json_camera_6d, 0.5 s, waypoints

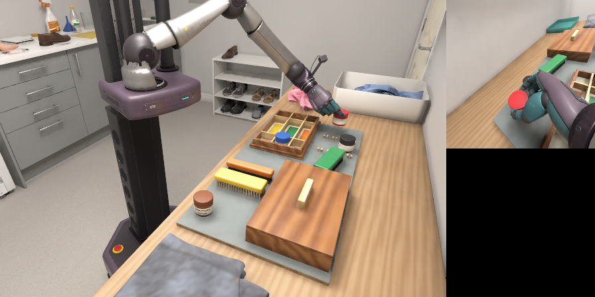R 440 -138 1108, 77 58 26, -9 51 -86, 30, tips 15 15 124, 14 75 125, 6 45 63, -10 43 56, -22 42 51. Base. Camera 1359, 0 -86 -51
{"arm": {"position": [0.440, -0.138, 1.108], "rotation": [0.627, -0.639, -0.446, -0.095, 0.505, -0.858], "gripper": 0.030, "thumb": [0.015, 0.015, 0.124], "index": [0.014, 0.075, 0.125], "middle": [0.006, 0.045, 0.063], "ring": [-0.010, 0.043, 0.056], "little": [-0.022, 0.042, 0.051]}, "base": [0.000, 0.000, 0.000]}

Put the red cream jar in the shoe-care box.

{"arm": {"position": [0.329, -0.142, 1.071], "rotation": [0.624, -0.622, -0.473, -0.144, 0.503, -0.852], "gripper": 0.014, "thumb": [0.015, 0.033, 0.121], "index": [0.017, 0.058, 0.122], "middle": [0.006, 0.044, 0.063], "ring": [-0.010, 0.042, 0.056], "little": [-0.021, 0.041, 0.051]}, "base": [0.000, 0.000, 0.000]}
